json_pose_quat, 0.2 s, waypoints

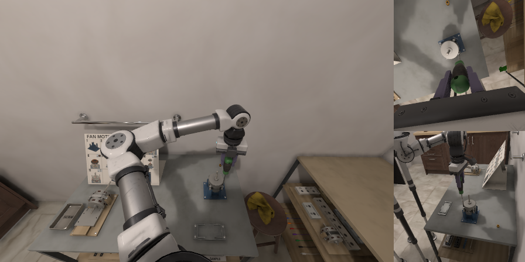R 592 -235 276, 0 0 -100, -38 -93 0, 33. Base. Camera 256 -20 713, 79 -19 -58, -23 -97 0
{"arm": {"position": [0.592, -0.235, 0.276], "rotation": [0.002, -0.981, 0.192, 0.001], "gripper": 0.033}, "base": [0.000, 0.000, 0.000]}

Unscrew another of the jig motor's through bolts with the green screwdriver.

{"arm": {"position": [0.591, -0.234, 0.276], "rotation": [0.002, -0.894, 0.447, 0.000], "gripper": 0.024}}
